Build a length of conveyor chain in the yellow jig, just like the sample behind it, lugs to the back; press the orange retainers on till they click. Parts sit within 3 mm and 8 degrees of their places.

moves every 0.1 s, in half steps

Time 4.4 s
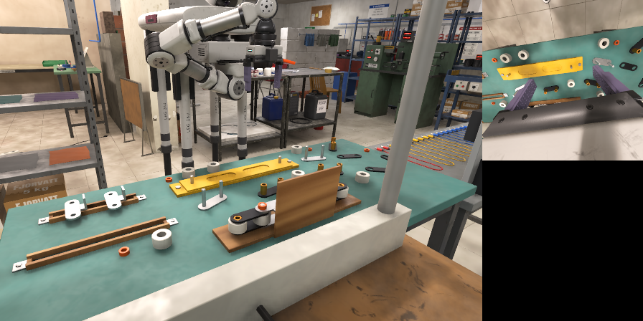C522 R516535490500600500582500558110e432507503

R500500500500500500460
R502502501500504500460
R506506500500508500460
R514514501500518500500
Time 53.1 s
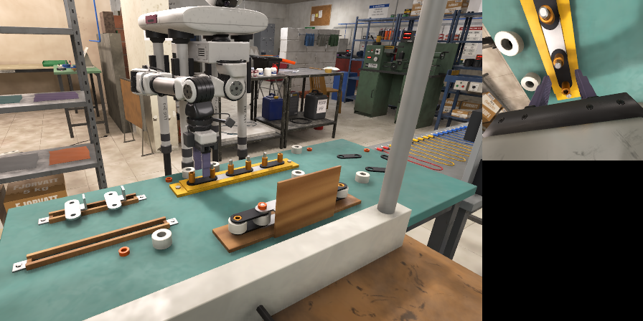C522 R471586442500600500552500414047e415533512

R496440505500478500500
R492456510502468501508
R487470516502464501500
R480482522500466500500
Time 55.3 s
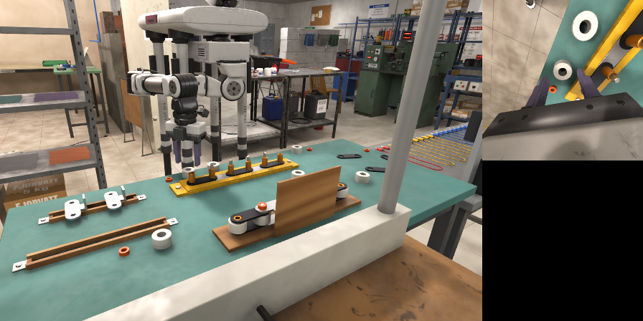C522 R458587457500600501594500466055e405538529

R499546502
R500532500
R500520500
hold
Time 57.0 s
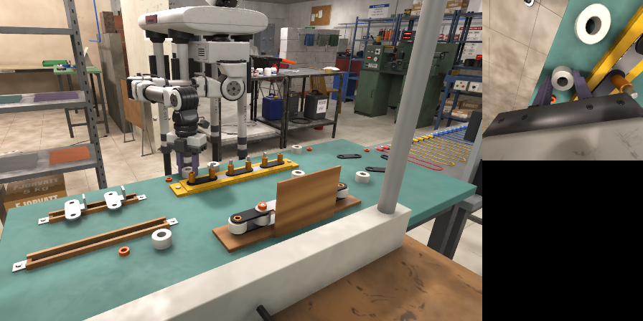C522 R458596457500600500594500466038e404541529

R501450498500506500500
R501436496500516500500
R503436493500524500500
R503446486500532500500
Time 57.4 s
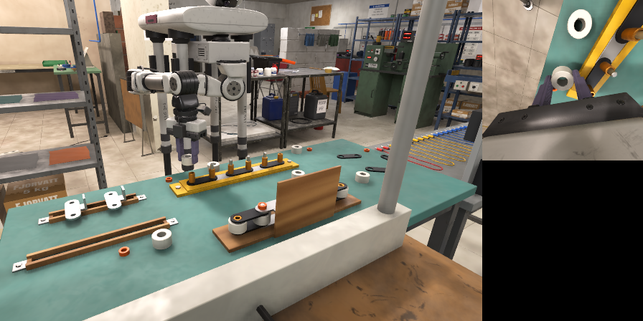C522 R459584456500600499590500456038e405535528

R507458477501536498500
R510470470501536498500
R513480458500536500500
R514488448500536500500
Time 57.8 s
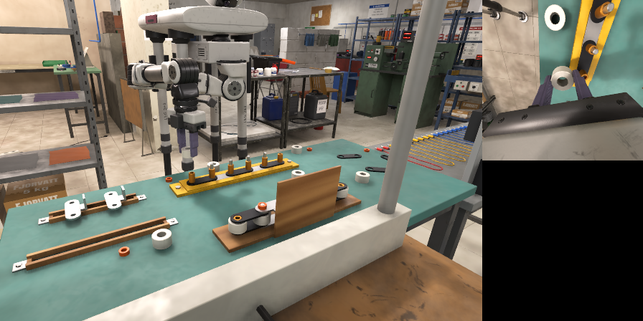C522 R460577451500600500577500437038e409530523

R517498442500534500500
R517504442500532500500
R513506458500526500500
R507504477497518501500
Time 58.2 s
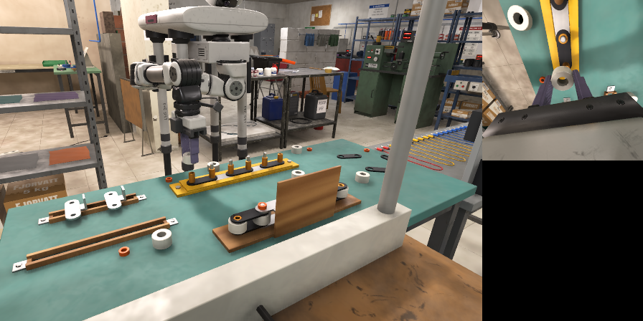C522 R464577439500600501558501419038e415528513

R504506491497510501500
R502506494
hold
R500502500
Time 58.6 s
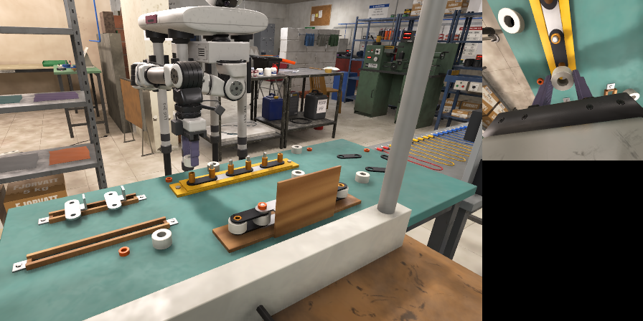C522 R464578437500600500554500416038e415529512

hold
hold
hold
R497514501
R497528501
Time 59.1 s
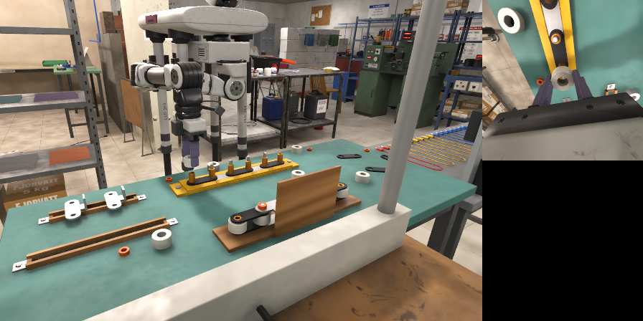C522 R464578437500600500554500416038e415529512

R499534502
R500530500
R500534500
R500538500
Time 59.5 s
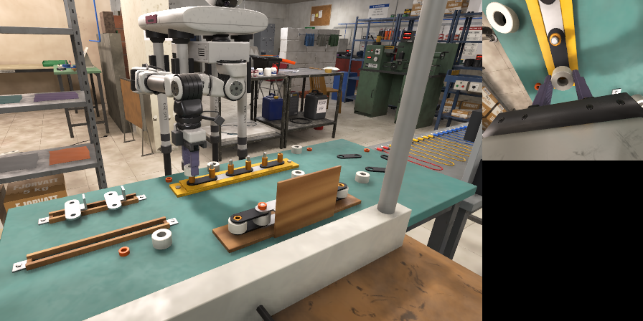C522 R464586438500600500554500416038e414533513

R500536500
R500526500
R500514500
hold
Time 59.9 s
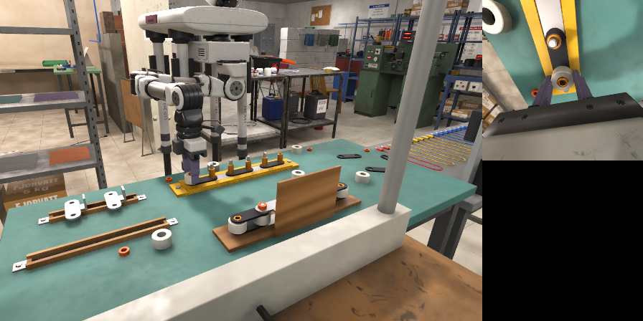C522 R464591438500600500555500416038e414535513

hold
hold
hold
R500500500
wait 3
R500500500500500500517
hold
hold
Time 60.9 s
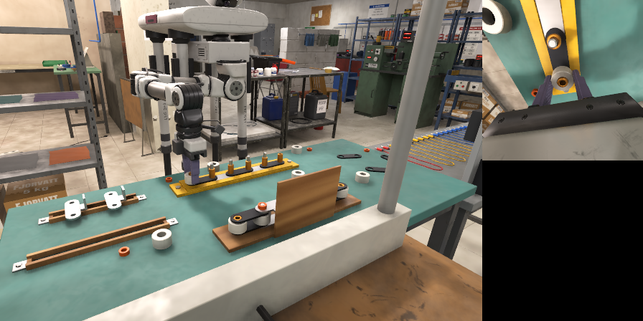C522 R464591438500600500555500416039e414535513

hold
hold
hold
R500496500
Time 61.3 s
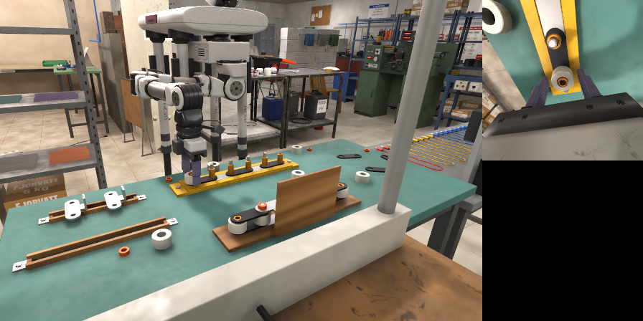C522 R464591438500600500555500416055e414535513

R500484500
R499466502
R502440505
R506430517500502500500
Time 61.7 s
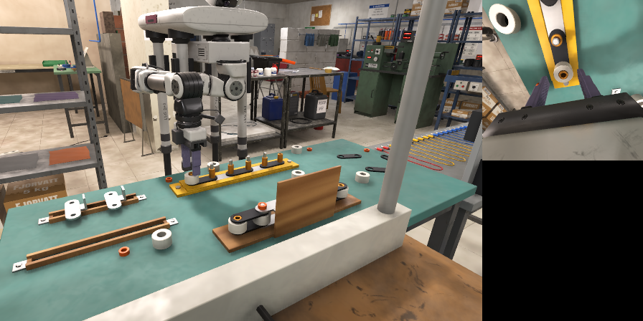C522 R464584438500600500554500416055e414532513

R516444541
R526468564500504500500
R534490582
R538504593503502499500
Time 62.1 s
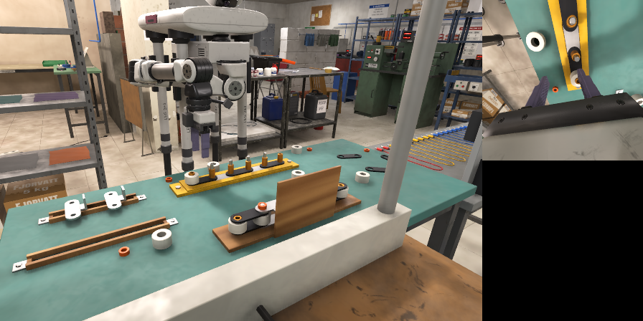C522 R470576453500600499553500415055e411527519

R538516595503504499500
R532522582
R523522556
R513518531
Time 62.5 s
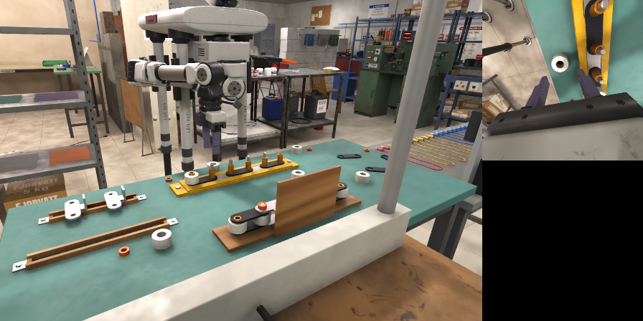C522 R476580467500600500551500414055e408527525

R506510513
R503504503500502500500
hold
hold
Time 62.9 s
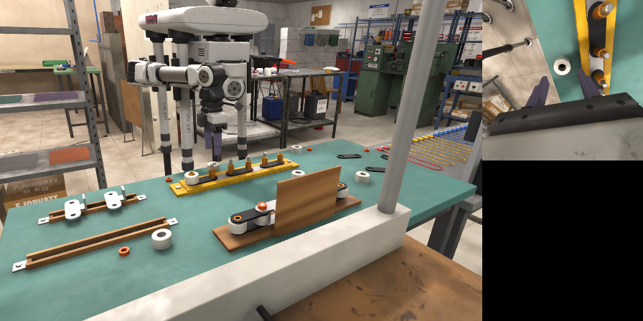C522 R477581468500600500550500414055e407528526

hold
R500508500
R500520500
R502540501
R502554501
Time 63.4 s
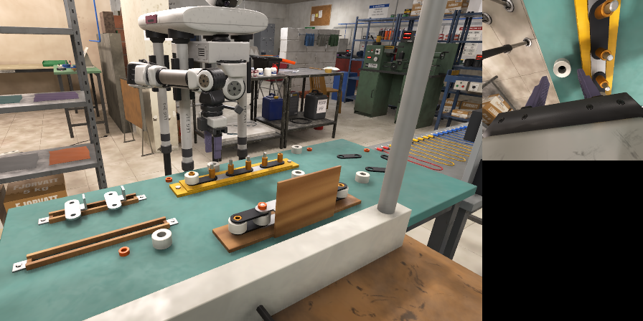C522 R477586469500600500550500414055e407530525

R502554501
R500544500
R499532502
R499520502
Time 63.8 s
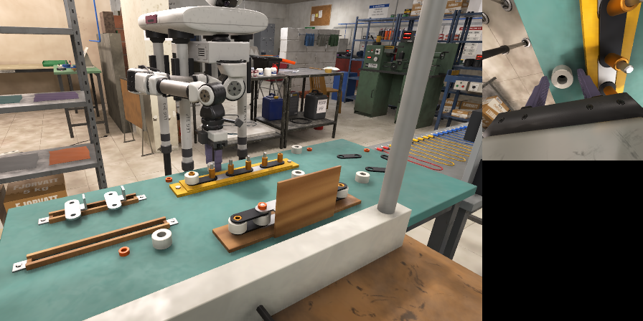C522 R477595469500600500550500414055e407535525

R500510500
hold
hold
R500500500500500500460
R500500500500500500460
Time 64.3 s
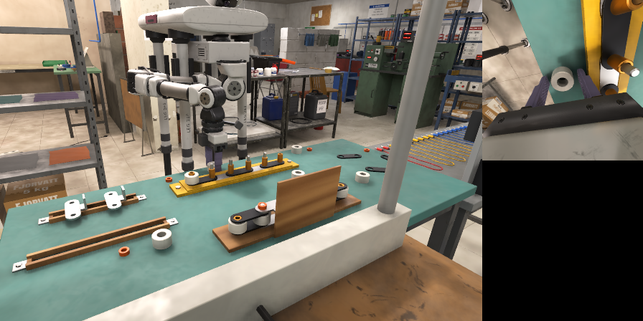C522 R477597469500600500550500414055e407535525

R500500500500500500460
R500500500500500500460
R500500500500500500461
hold
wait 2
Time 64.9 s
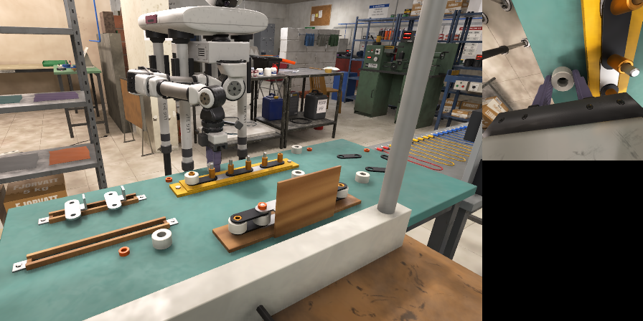C522 R477597469500600500550500414039e407535525

R500486500
R500468500
R501440498
R500420489
